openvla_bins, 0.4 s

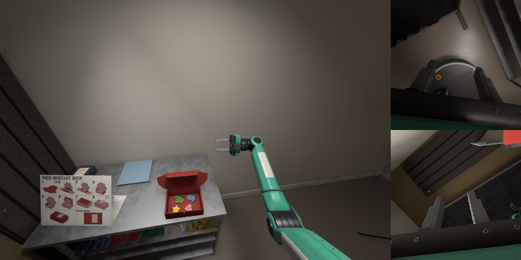R 123 85 719, -100 2 -3, 2 99 11, 40. L -392 693 366, -23 76 61, 48 -46 75, 64. Base. Camera 1751, 0 -85 -52

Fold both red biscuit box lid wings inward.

128 128 129 128 128 128 93 128 128 128 128 128 128 148 119 126 139
